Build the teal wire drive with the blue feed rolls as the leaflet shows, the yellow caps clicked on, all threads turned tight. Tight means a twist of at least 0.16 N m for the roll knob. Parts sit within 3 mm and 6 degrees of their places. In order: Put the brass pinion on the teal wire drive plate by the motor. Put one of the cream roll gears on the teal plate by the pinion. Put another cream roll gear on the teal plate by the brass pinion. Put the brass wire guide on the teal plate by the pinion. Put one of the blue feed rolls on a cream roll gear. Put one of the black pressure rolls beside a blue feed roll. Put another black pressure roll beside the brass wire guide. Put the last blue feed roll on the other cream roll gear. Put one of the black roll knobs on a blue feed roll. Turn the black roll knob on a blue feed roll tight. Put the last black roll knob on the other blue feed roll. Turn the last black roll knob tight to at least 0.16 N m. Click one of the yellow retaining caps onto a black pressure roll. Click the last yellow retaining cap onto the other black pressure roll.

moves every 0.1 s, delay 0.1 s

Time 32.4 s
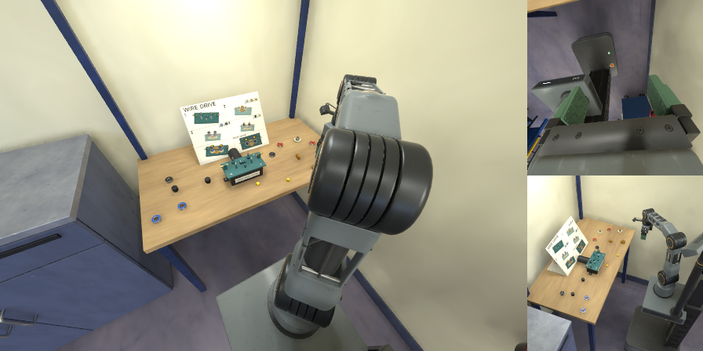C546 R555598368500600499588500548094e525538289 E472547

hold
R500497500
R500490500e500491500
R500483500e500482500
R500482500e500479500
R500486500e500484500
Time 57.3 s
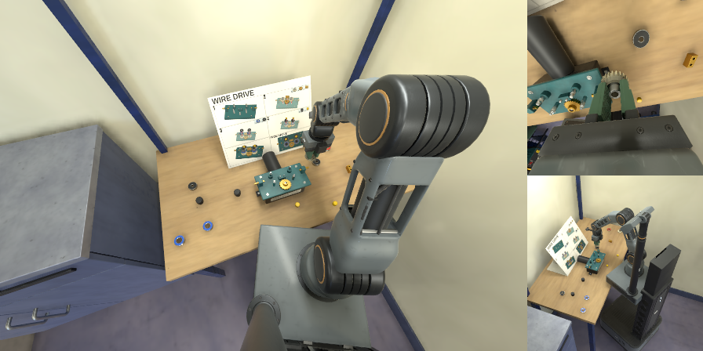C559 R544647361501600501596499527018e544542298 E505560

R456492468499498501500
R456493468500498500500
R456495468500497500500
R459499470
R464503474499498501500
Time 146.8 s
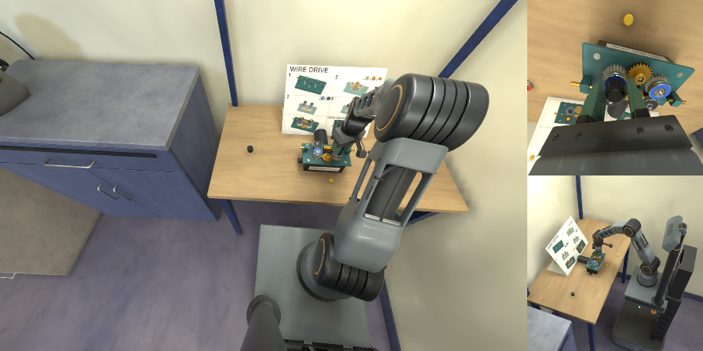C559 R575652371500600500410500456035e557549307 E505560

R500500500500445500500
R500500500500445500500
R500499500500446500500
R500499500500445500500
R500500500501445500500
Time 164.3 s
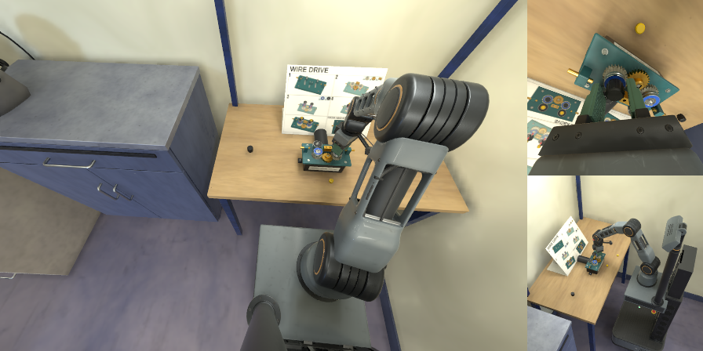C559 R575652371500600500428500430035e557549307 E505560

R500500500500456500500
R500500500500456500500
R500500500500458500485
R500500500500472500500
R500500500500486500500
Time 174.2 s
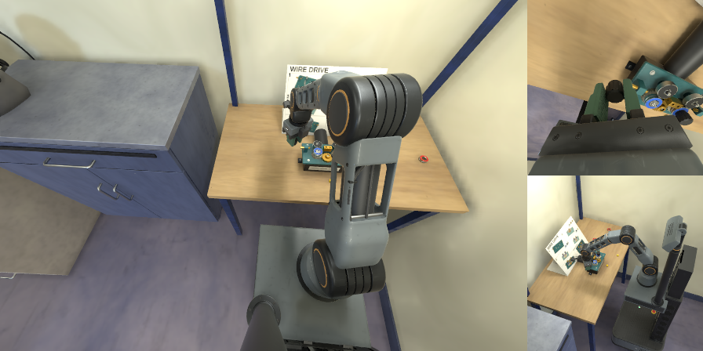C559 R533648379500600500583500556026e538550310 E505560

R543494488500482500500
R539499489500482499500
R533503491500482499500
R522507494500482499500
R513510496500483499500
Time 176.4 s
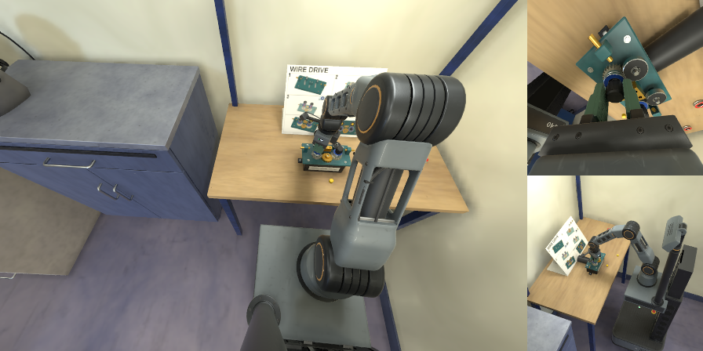C559 R556651372500600499560501580026e548547307 E505560

R499502499500554500500
R499502499500555500500
R499501499500554500500
R499501500500554500500
R499501500500554500500
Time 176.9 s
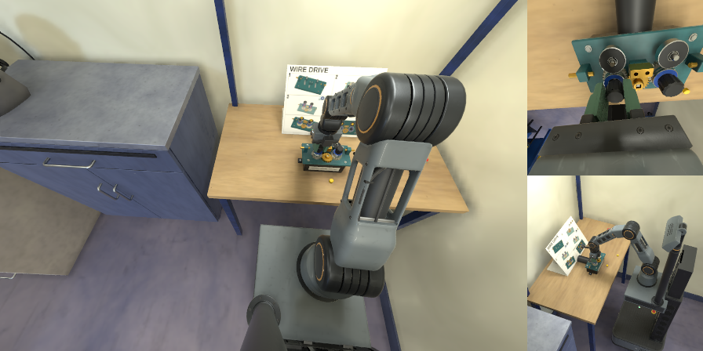C559 R555651372500600499600500493026e548547307 E505560

R499501500500554500500
R499501499500554500500
R499501499500553500500
R499501500500554500500
R499501500500554500500
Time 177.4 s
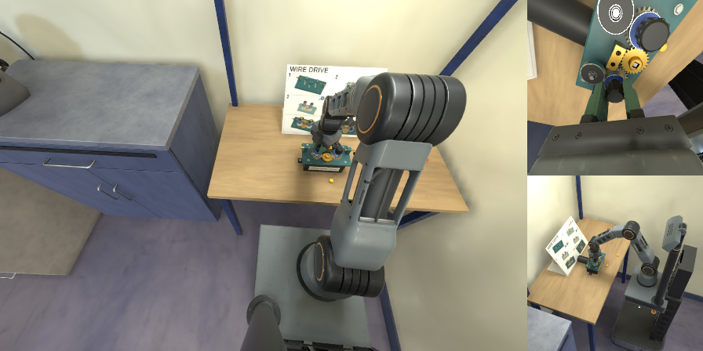C559 R555651372500600500546500411026e548547307 E505560

R499501500500554500500
R499501500500554500500
R499501499500554500500
R499501499500554500500
R499501500500554500500
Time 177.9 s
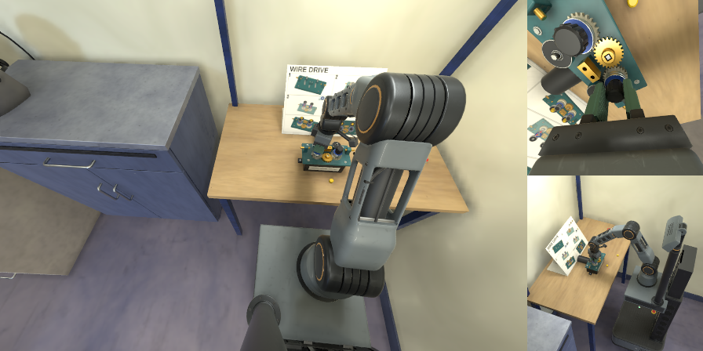C559 R555651372500600500448500414026e548547307 E505560

R499501500500554500500
R499501500500550500510
R499501499500534500509
R499501499500516500500
R499501499500506500500
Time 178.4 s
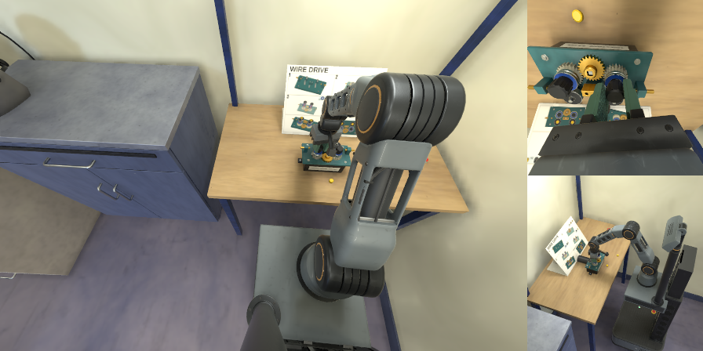C559 R555651372500600500401500486026e548547307 E505560

hold
R500500500
hold
hold
hold
R500500500500477500500
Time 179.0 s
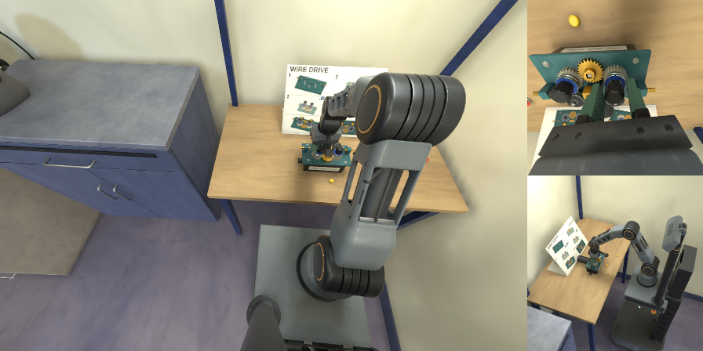C559 R555652372500600500400500492035e548547307 E505560

R500500500500454500500
R500500500500446500500
R500500500500445500500
R500500500500446500500
R500500500500446500500
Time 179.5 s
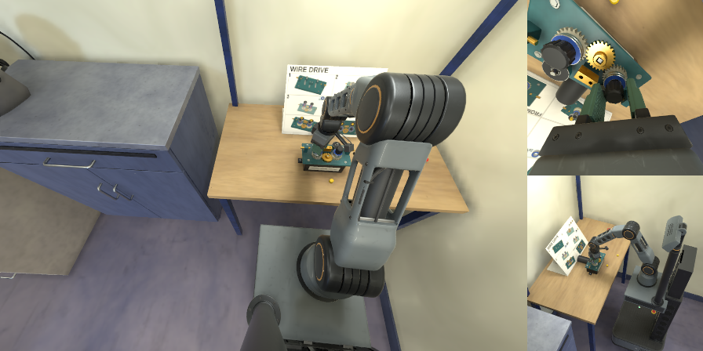C559 R555652372500600500442500418035e548547307 E505560

R500500500499446500500
R500500500499445500500
R500500500500445500500
R500500500500446500500
R500500500500445500500
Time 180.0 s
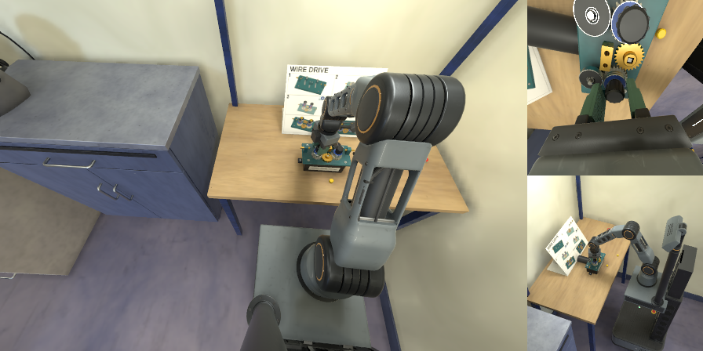C559 R555652372500600499541499409035e548547307 E505560

R500500500500445500500
R500500500500445500500
R500500500499445500500
R500500500499446500500
R500500500500446500500
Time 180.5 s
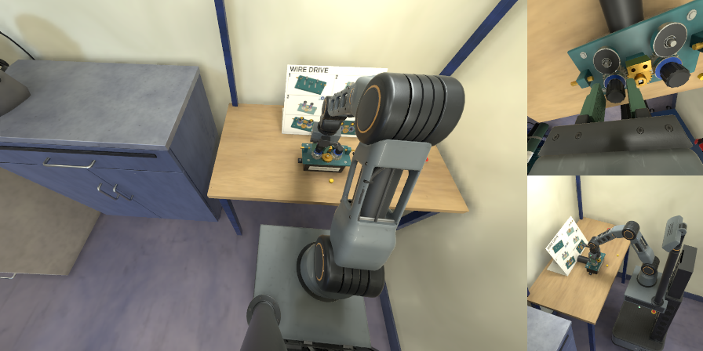C559 R555652372500600499600500490035e548548307 E505560

R501500500500446500500
R501500500500445500500
R500500500500446500500
R500500500500445500500
R500500500499445500500
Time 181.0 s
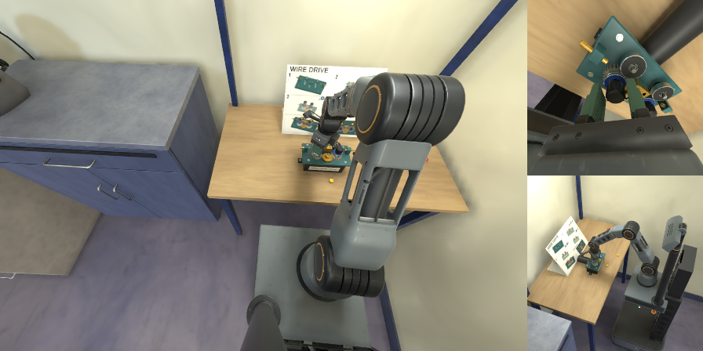C559 R555652372500600499559500581035e548547307 E505560

R500500500499446500500
R500500500500445500500
R500499500500445500500
R500499500500446500500
R500500500500445500500
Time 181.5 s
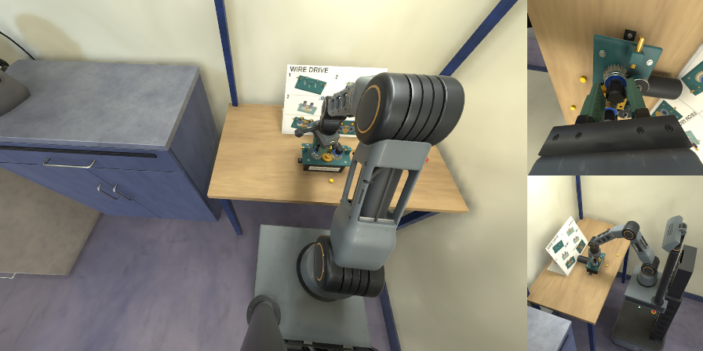C559 R555652372501600499460501592035e548548307 E505560

R500500500500445500500
R500500500500449500485
R500500500500466500500
R500500500500484500500
hold
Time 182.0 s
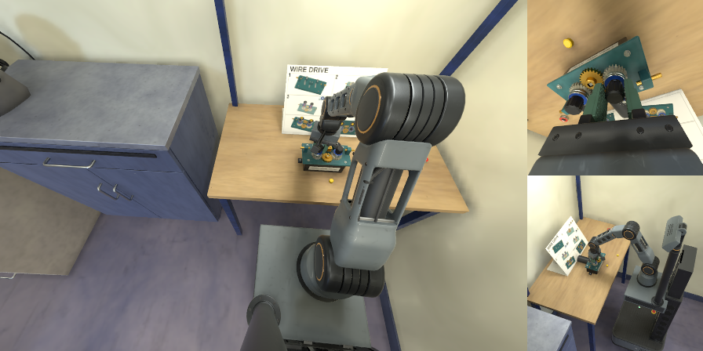C559 R555652372501600500405501532028e548547307 E505560

hold
hold
R500500500500500500492
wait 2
R500500500500523500500
R500500500500547500500
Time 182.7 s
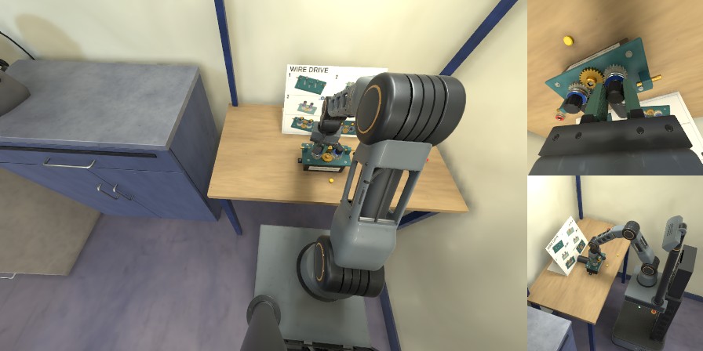C559 R555652372501600500406501534026e548547307 E505560

R500500500500554500500
R500500500500554500500
R500500500500555500500
R500500500500555500500
R500500500500555500500
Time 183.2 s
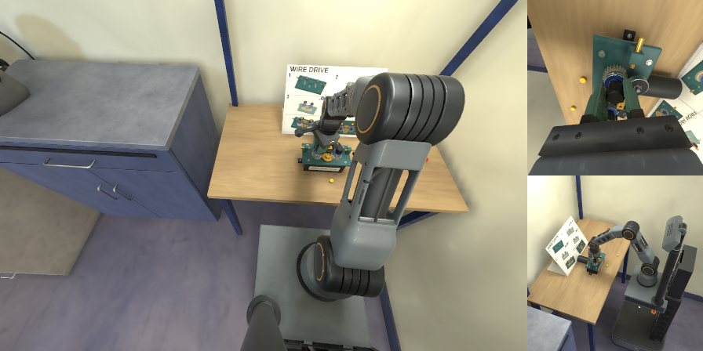C560 R555652372501600499480501598026e548547307 E505560

R500500500500555500500
R500500499500554500500
R500500499500554500500
R500500499500555500500
R500500499500556500500
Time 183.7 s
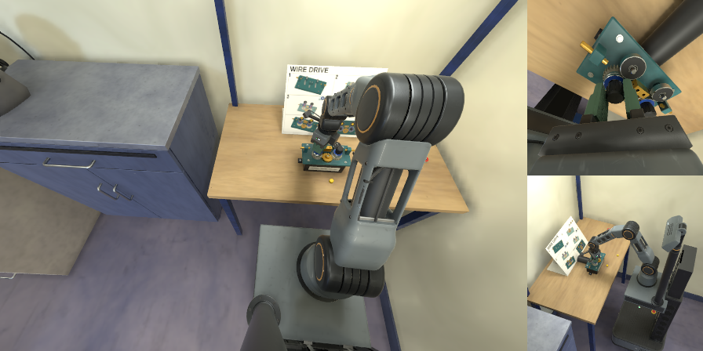C560 R555652372500600499575501567026e548548307 E505560

R500500499500555500500
R500500499500554499500
R500500498500554499500
R499500498500554500500
R499500498500555500500
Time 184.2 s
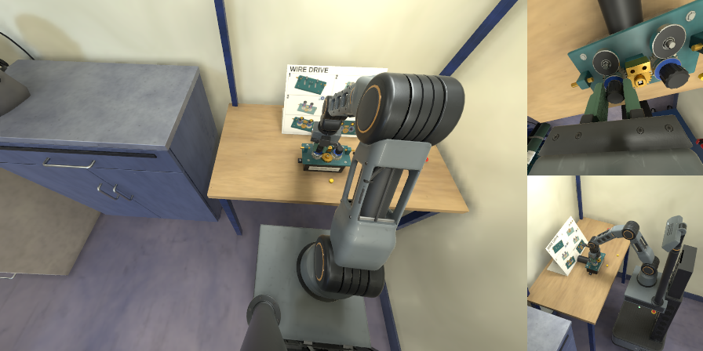C560 R556652372500600499595500469026e548548307 E505560

R499500499500555500500
R499499499500555500500
R499499499500555499500
R499499499500555499500
R499499499500554500500
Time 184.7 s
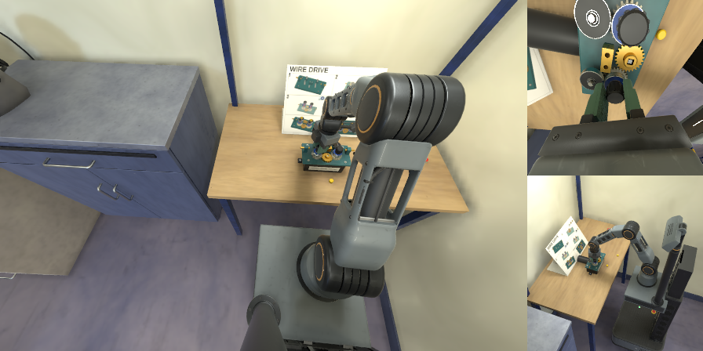C560 R556652372500600499521499402026e548548307 E505560

R499499499500554500500
R499499500500555500500
R499499500500555500500
R499499500500555500500
R499499500500554500500
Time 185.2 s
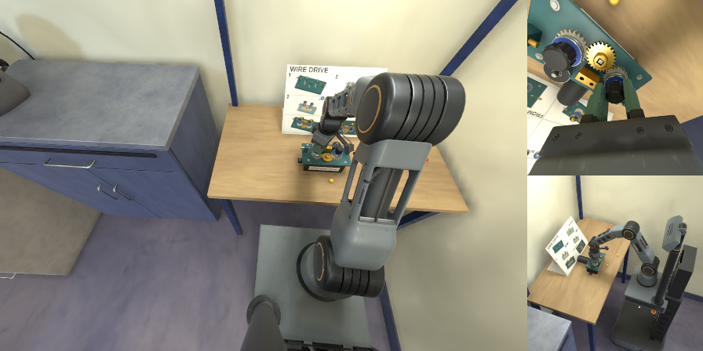C559 R556652372500600499426500433026e548548307 E505560

R499499500500551500510
R499499500500535500509
R499499500500516500500
R499499501500505500500
hold
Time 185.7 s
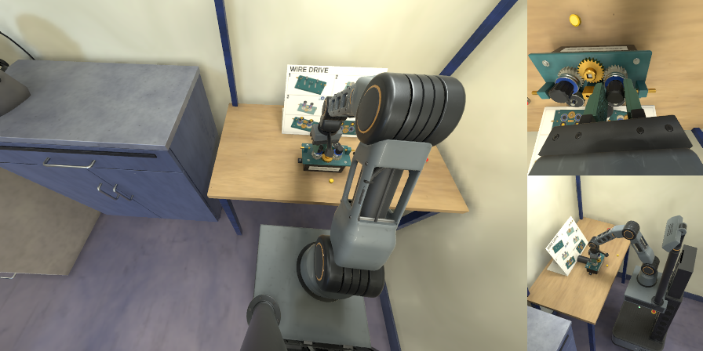C559 R555652372500600499400500491033e548547307 E505560

hold
hold
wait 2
R500500499500477500500
R500500499500454500500
R500500500500445500500
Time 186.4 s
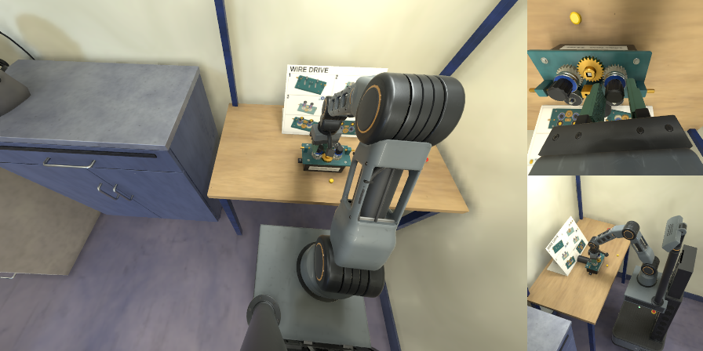C559 R555652372500600499403500477035e548547307 E505560

R500500500500445500500
R500500500500446500500
R500500500500446500500
R500500500500445500500
R500500500500446500500
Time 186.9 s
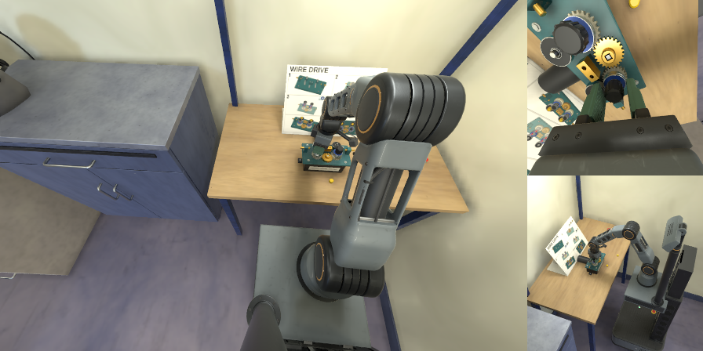C559 R555652372500600500471500404035e548547307 E505560

R501500500500446500500
R501500500499445500500
R500500500499445500500
R499500500500445500500
R500500500500445500500
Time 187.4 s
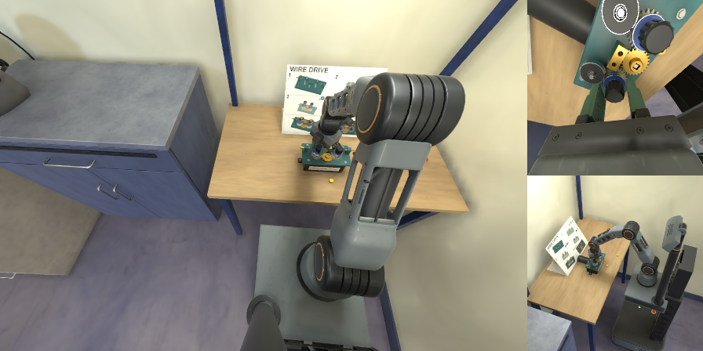C560 R555652372500600499568499426035e548548307 E505560

R500499500500445500500
R500500500500446500500
R500500500500446500500
R500500500499445500500
R500500500499445500500
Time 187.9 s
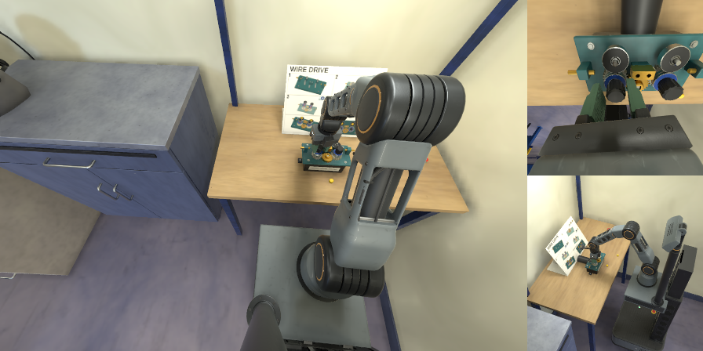C559 R555652372500600499598500522035e548547307 E505560

R500500500500445500500
R500500500500446500500
R501500500500446500500
R500500500500446500500
R500500500500446500500
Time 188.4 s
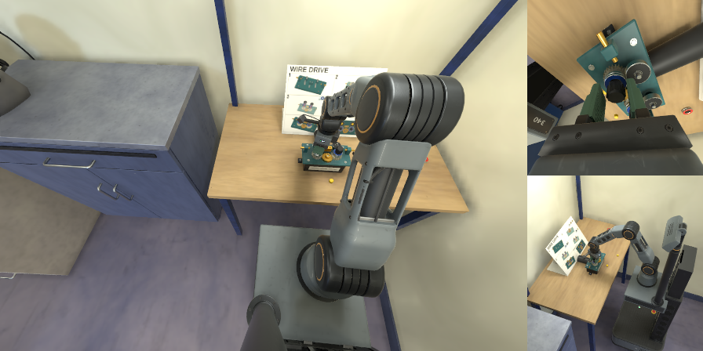C559 R555652372501600499530501595035e548548307 E505560

R500500500500446500500
R500500500500446500500
R500500500500446500500
R500499500500445500500
R500500500499448500486
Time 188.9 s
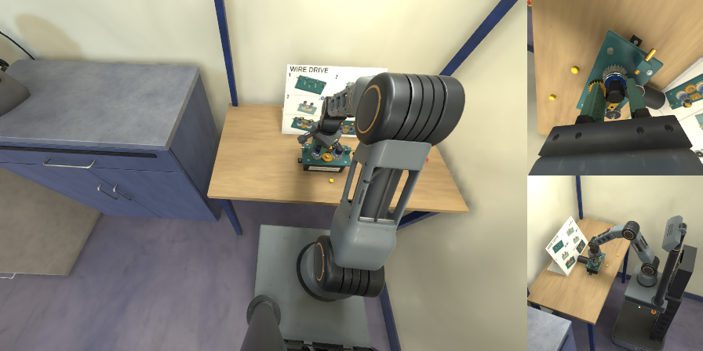C559 R555652372501600500433501575035e548547307 E505560

R501500500499466500500
R500500500500485500500
R500500500501495500500
hold
R500500500500500500500
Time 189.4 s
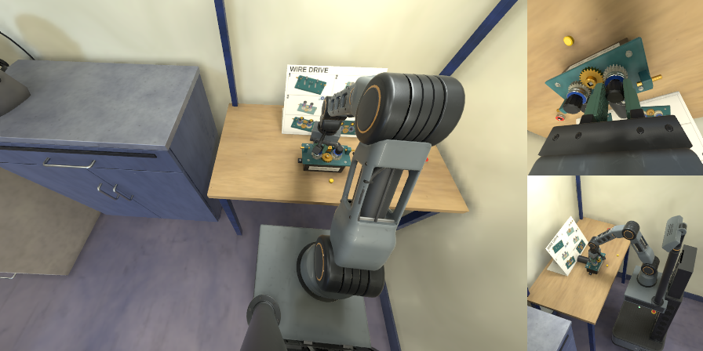C559 R555652372501600499404501529026e548547307 E505560

R500500500500500500494
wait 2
R500500500500523500500
R500500500500546500500
R500500500500554500500
R500500500500555500500
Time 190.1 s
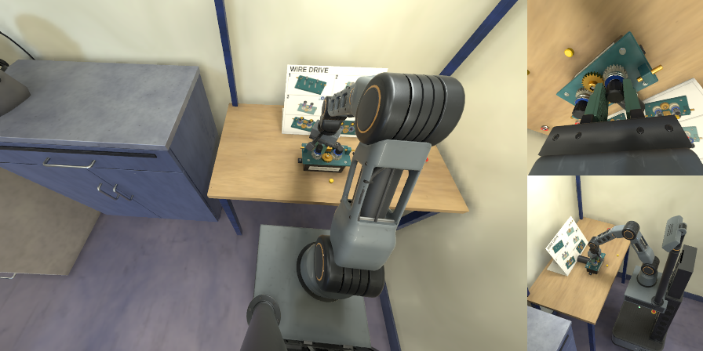C559 R556652372501600499420501560026e548548307 E505560

R500500500500554500500
R500500500500554500500
R500500500500555500500
R500500500500554500500
R500499499500555500500
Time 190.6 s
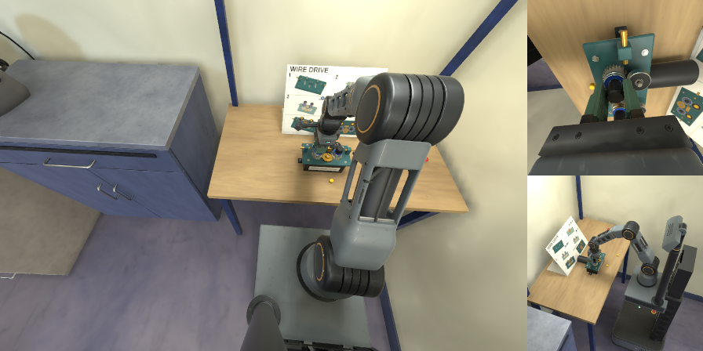C560 R556652372500600499511501599026e548548307 E505560

R500499499500555499500
R500499499500554499500
R500499499500554500500
R500499499500554500500
R500499499500555499500
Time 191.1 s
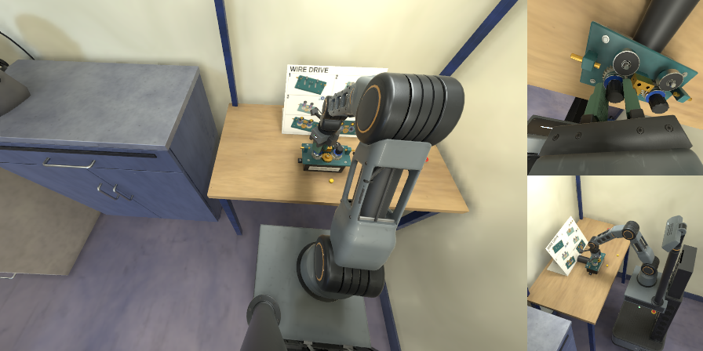C560 R556652372500600499591501541026e549548307 E505560

R500499499500555499500
R499499499500555499500
R499499499500554499500
R499499499500555500500
R499499499500555500500
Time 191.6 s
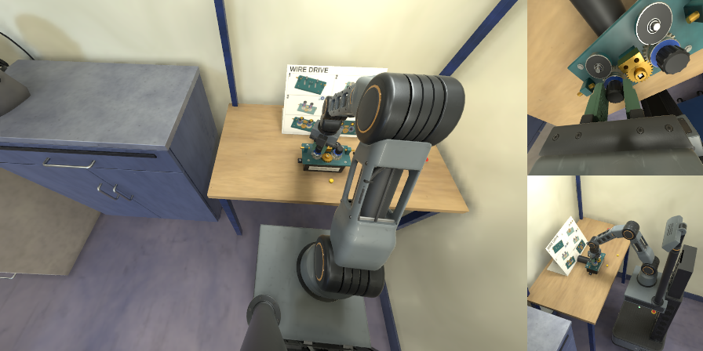C560 R555652372500600499581500441026e548548307 E505560

R499499499500554500500
R499499499500554500500
R499499499500555500500
R499499499500555500500
R499499500500554500500
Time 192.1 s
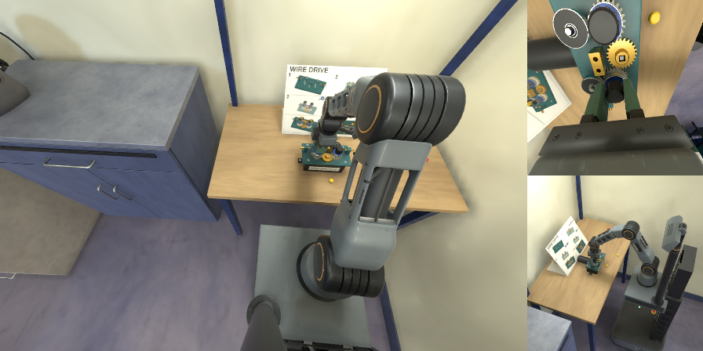C560 R556652372500600500490500401026e548547307 E505560

R499499500500555500500
R499499500500555500500
R499499500500554500500
R499499500500551500510
R499499500500534500509
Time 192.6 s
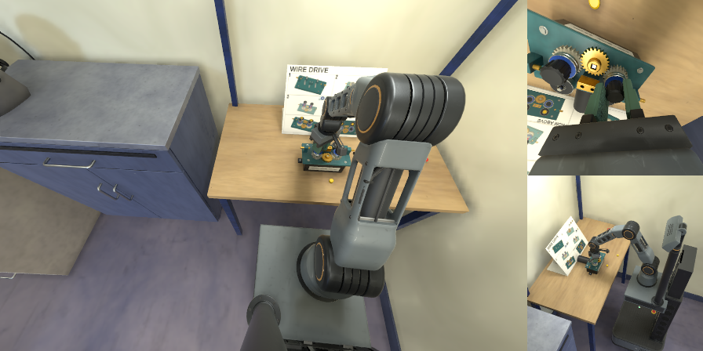C559 R556652372500600500409500458026e548548307 E505560

R499499500500516500500
R499499500500506500500
R500499500
hold
hold
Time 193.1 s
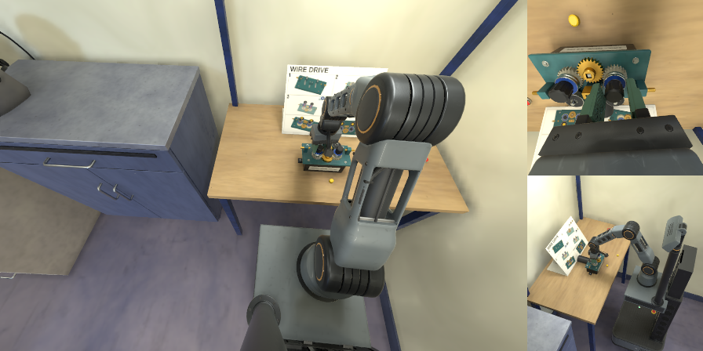C559 R555652372500600500400500491035e548547307 E505560

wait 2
R500500500500476500500
R500500500500453500500
R500500500500446500500
R500500500500446500500
R500500500500445500500
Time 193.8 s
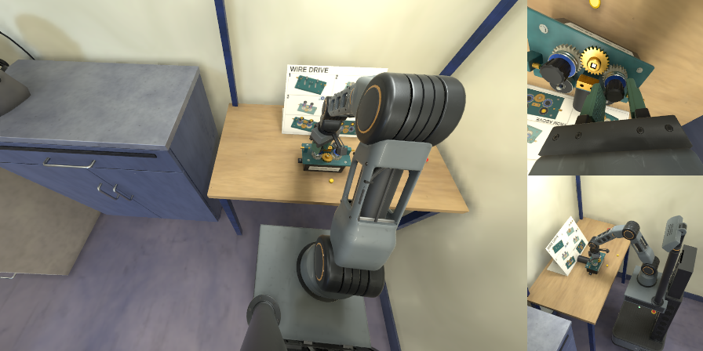C559 R555652372500600500420500440035e548547307 E505560

R500500500500445500500
R500500500499446500500
R500500500499446500500
R500500500500445500500
R500500500500445500500
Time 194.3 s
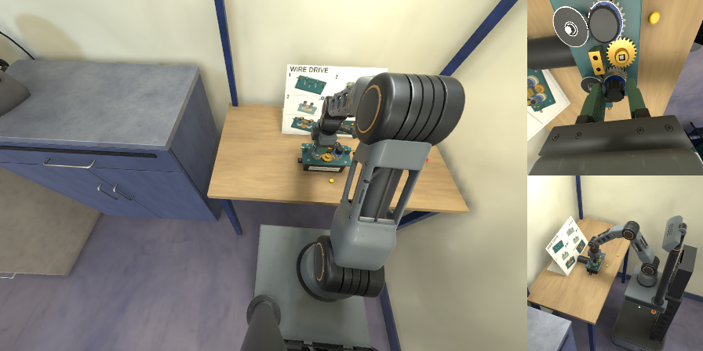C559 R555652372500600499512499401035e548548307 E505560

R500500500500446500500
R500500500500446500500
R500500500500446500500
R500499500499446500500
R500500500499446500500
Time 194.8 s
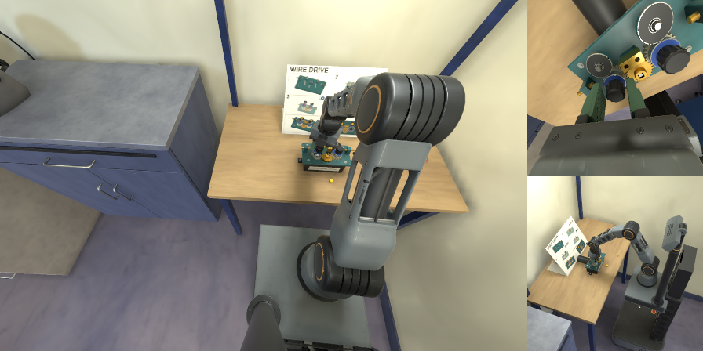C559 R555652372500600500592500461035e548547307 E505560

R500500500500445500500
R500500500500445500500
R500500500500445500500
R500500500500446500500
R501500500500446500500
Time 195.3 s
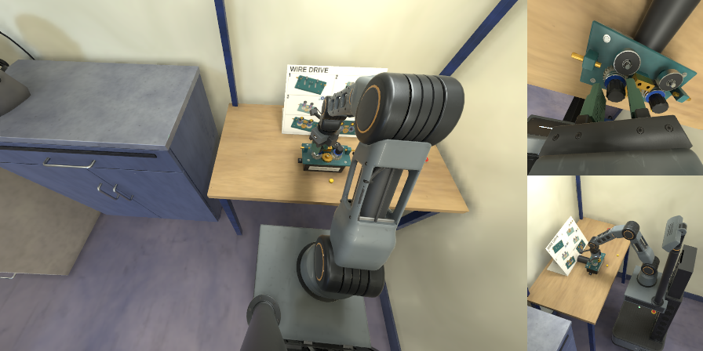C559 R555652372500600499580500560035e548548307 E505560

R500500500499445500500
R500500500499445500500
R500500500500445500500
R500500500500446500500
R500500500500445500500
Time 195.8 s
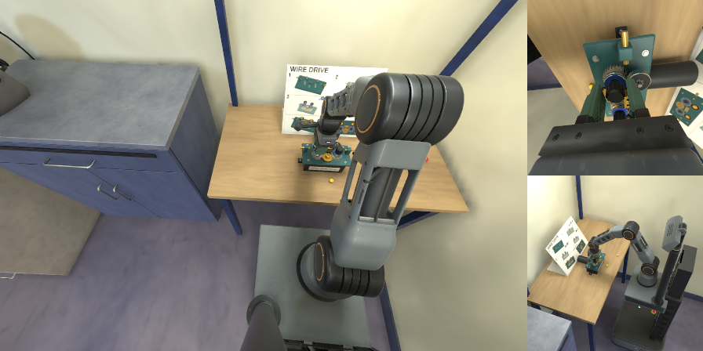C559 R555652372501600499489501599035e548548307 E505560

R500500500500445500500
R501499500500445500500
R500499500500449500485
R500500500500466500500
R500500499500484500500
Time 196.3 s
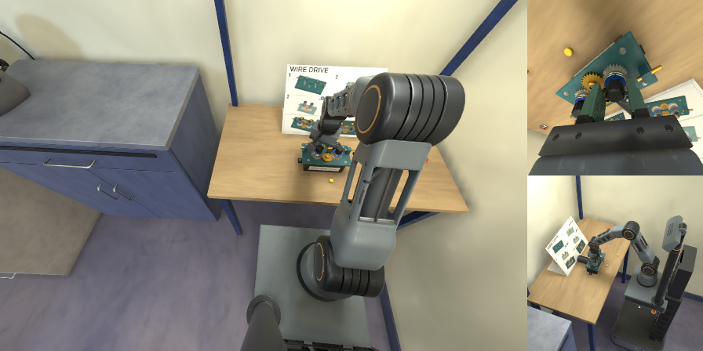C559 R555652372501600500409501542035e548547307 E505560

R500500499500495500500
hold
R500500500
R500500500499500500493
R500500500500500500504
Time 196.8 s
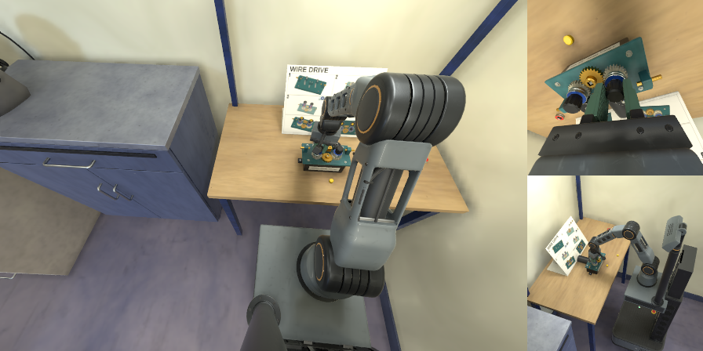C559 R556652372501600500404501529026e548547307 E505560

hold
hold
R500500500500523500500
R500500500500546500500
R500500500500554500500
R500500500500555500500
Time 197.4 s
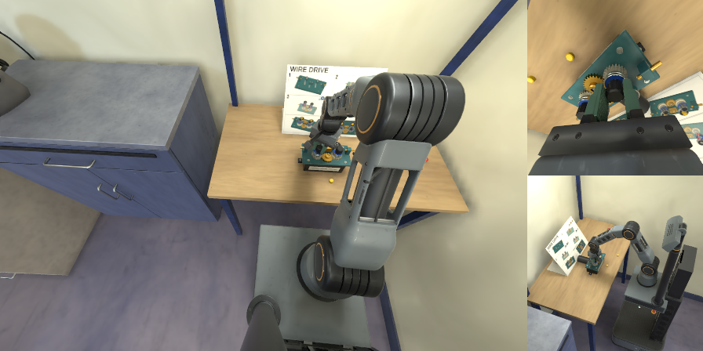C559 R556652372501600499426501567026e548547307 E505560

R500500500500555500500
R500500500500555500500
R500500500500555500500
R500500500500555500500
R500500499501555500500
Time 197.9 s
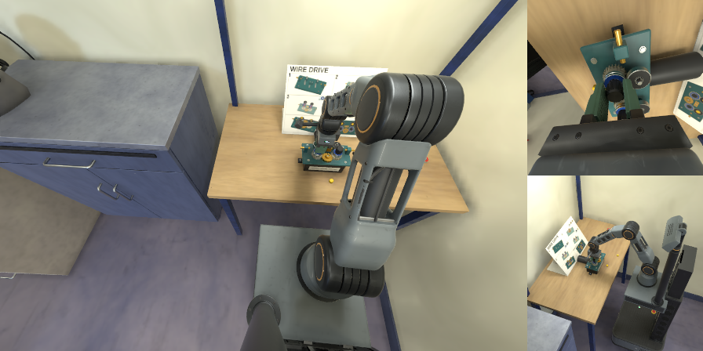C560 R556652372500600499521501598026e548548307 E505560

R500500499501555500500
R500500499500554500500
R500500499500554500500
R500500499500554500500
R500500499500555500500
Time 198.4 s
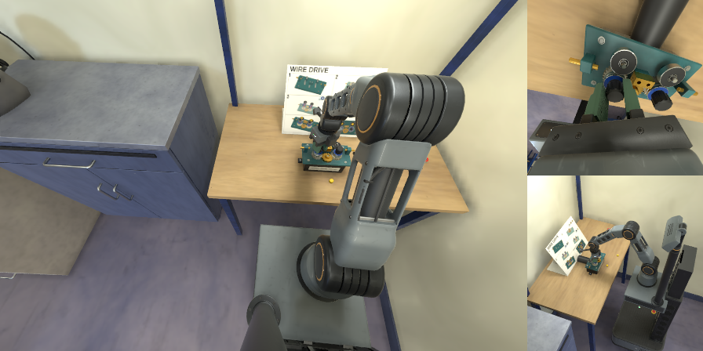C560 R556652372500600499595500531026e549548307 E505560

R499500499500555500500
R499500499500554499500
R499499499500554500500
R499499499500555500500
R499499499500555500500
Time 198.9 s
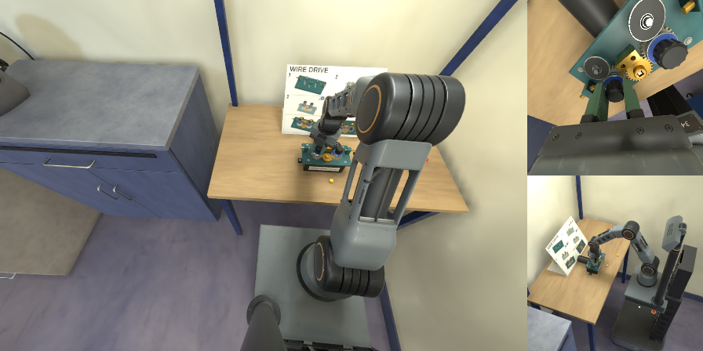C560 R556652372500600499575500434026e548548307 E505560

R499499499500555500500
R499499499500554500500
R499499499500554500500
R499499499500554500500
R499499500500554500500
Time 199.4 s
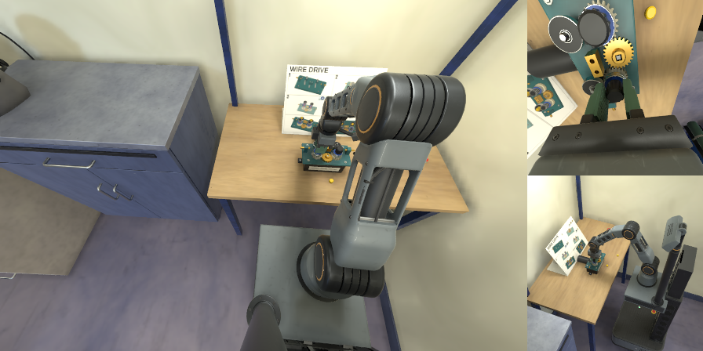C560 R556652372500600500480500402026e548547307 E505560

R499499500500555500500
R499499500500555500500
R499499500500555500500
R499499500500552500510
R499499500500534500509
